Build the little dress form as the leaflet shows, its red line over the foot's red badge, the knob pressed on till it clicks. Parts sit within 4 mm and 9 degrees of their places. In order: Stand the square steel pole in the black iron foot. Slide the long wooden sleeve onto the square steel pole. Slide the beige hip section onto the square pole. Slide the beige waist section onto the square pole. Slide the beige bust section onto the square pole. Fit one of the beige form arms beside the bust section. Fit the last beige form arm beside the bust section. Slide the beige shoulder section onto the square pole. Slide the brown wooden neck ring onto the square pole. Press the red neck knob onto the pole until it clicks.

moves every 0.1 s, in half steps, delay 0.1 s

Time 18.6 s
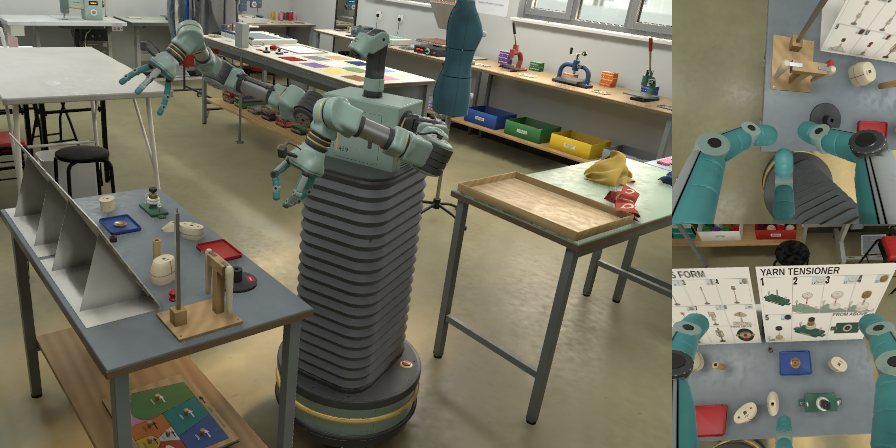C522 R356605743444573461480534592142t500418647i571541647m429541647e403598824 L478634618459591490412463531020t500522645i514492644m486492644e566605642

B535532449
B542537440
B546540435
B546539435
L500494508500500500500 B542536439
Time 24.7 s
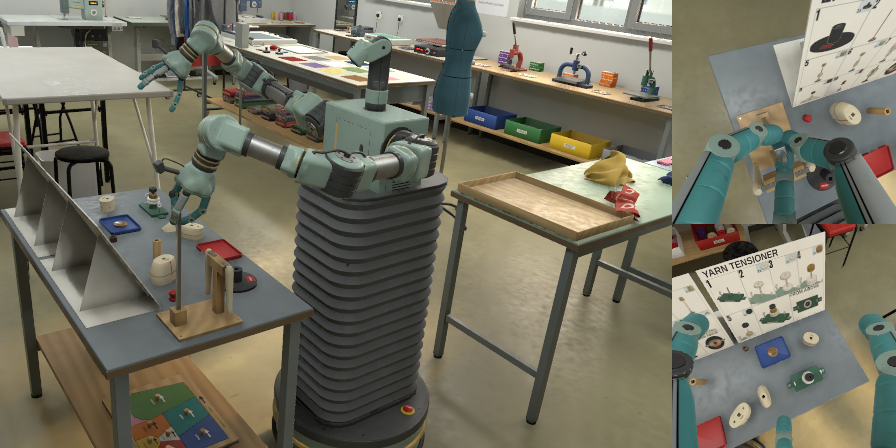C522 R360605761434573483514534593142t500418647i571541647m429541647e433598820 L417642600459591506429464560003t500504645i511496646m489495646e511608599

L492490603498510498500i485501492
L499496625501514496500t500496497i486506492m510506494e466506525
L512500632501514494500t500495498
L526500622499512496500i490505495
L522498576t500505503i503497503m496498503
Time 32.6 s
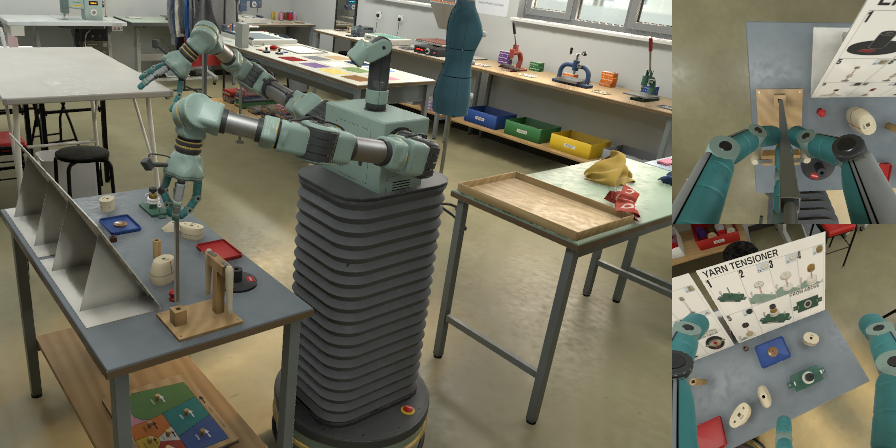C522 R360605761434573483514534593142t500418647i571541647m429541647e432598820 L417640599484598493409488538007t500512646i510494646m490494646e495595616

hold
hold
L501490523500502500500
L496482546500504500500
L491474580500508500500e482494525
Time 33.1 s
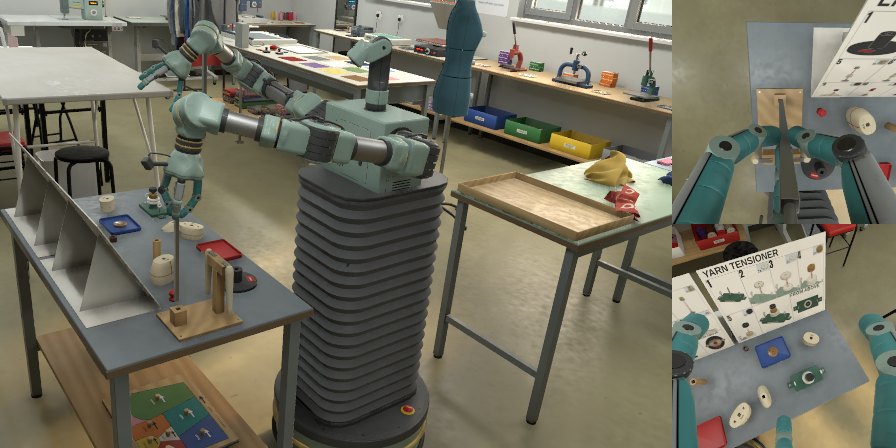C522 R360605761434573483514534593142t500418647i571541647m429541647e432598820 L417639598484598493408488538007t500512646i510494646m490494646e495595616

L492472601500510500500
L501480617500510500500
L513488619500510498500
L527500619500510498500
L538508615502512500500
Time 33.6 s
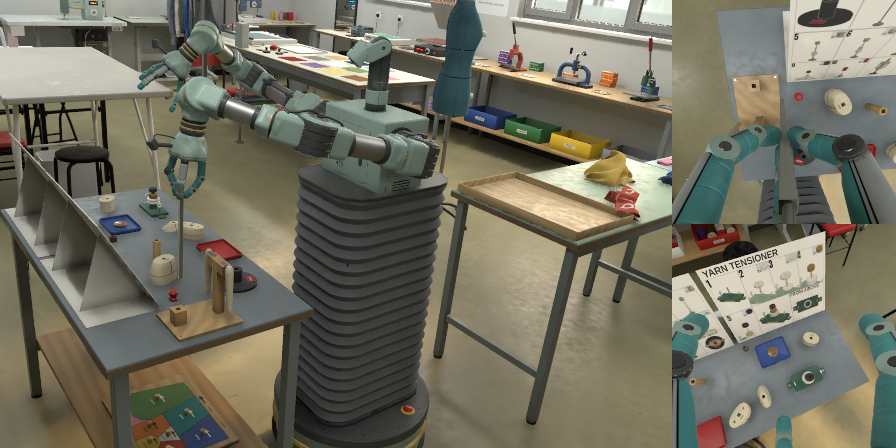C522 R360605761434573483514534593142t500418647i571541647m429541647e432599820 L415635622484598494411488545007t500512646i510494646m490495646e494593619

L554516610502512500500
L566518602502510500500
L578518595500510498500t500489494i487509492e506526483
L586518586500510498500e508526481
L586514574502510498500
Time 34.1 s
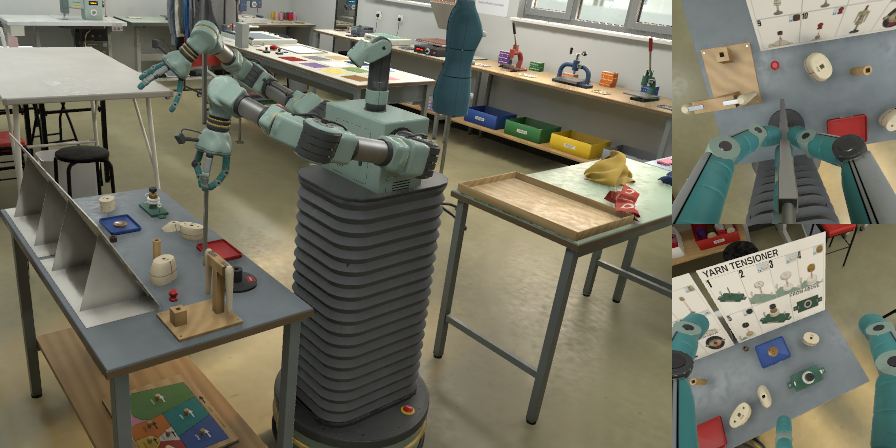C522 R360605761434573483514534593142t500418647i571541647m429541647e432598820 L427638647483598495416488553007t500512646i510494646m490495646e496595615

L581510559502510498500
L563506538
L544502524500504498500
L524498511
hold
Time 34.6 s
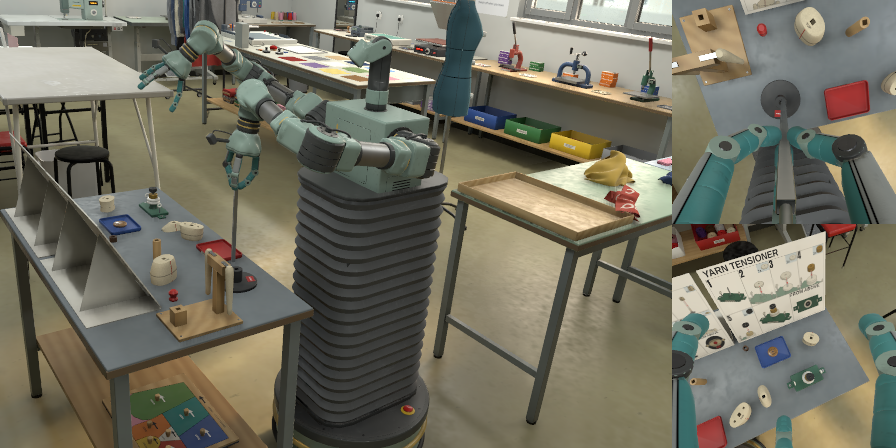C522 R360605761434573483514534593142t500418647i571541647m429541647e432598820 L442641660483599497419488558007t500512646i510494646m490494646e499598611

hold
hold
hold
hold
L502496498
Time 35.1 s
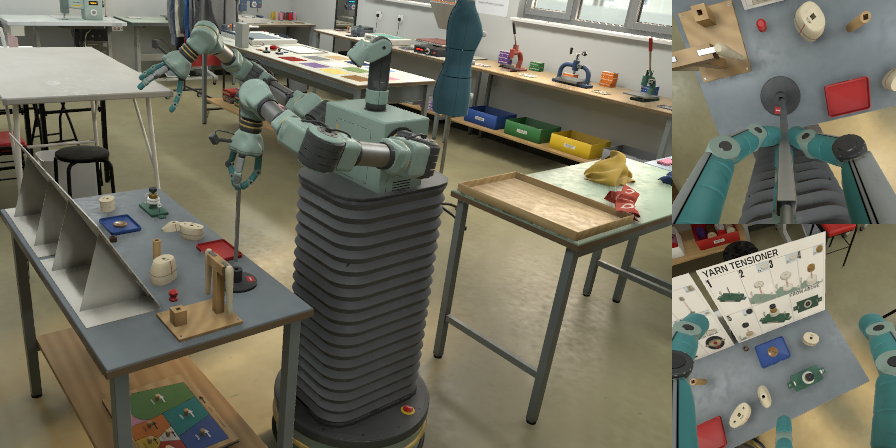C522 R360605761434573483514534593142t500418647i571541647m429541647e432598820 L444641661484599497419489558007t500512646i510494646m490494646e499598611

hold
hold
hold
L502506500498502500500
L502516500
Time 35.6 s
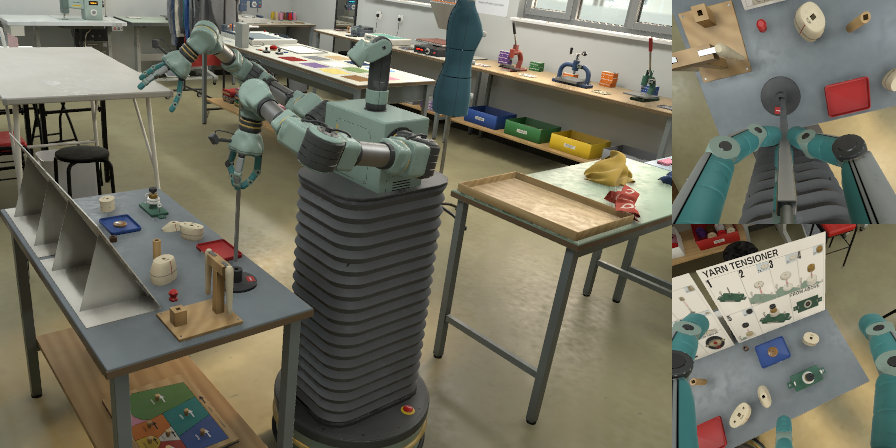C522 R360605761434573483514534593142t500418647i571541647m429541647e432598820 L444641661484599497419489558007t500512646i510494646m490494646e499598611

L502520500498504498500
L502518500498502498500
L502510500
hold
hold
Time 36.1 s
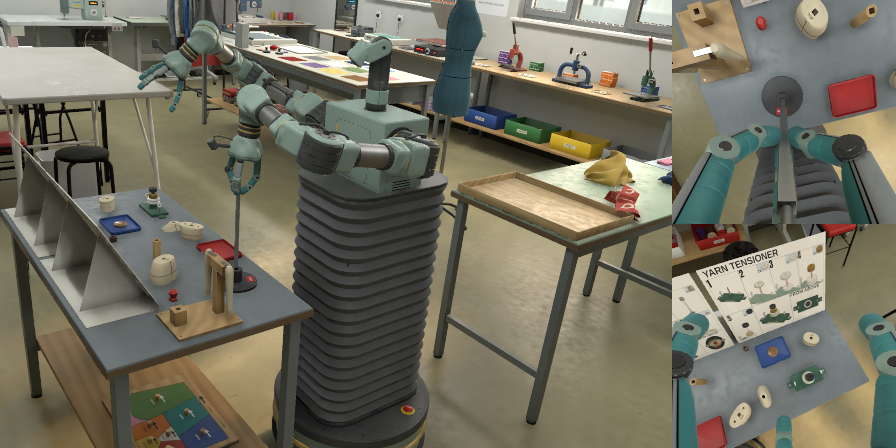C522 R360605761434573483514534593142t500418647i571541647m429541647e432598820 L444645661486599496420491560007t500512646i510494646m490494646e498600611

hold
hold
hold
hold
hold
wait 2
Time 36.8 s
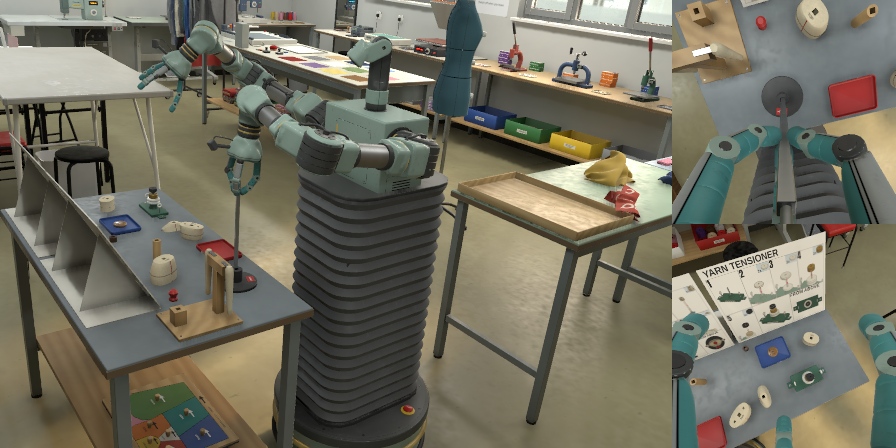C522 R360605761434573483514534593142t500418647i571541647m429541647e432598820 L444645661486599496420491559007t500512646i510494646m490494646e498600612

hold
L506498499m511508494
hold
L506500499
hold
hold
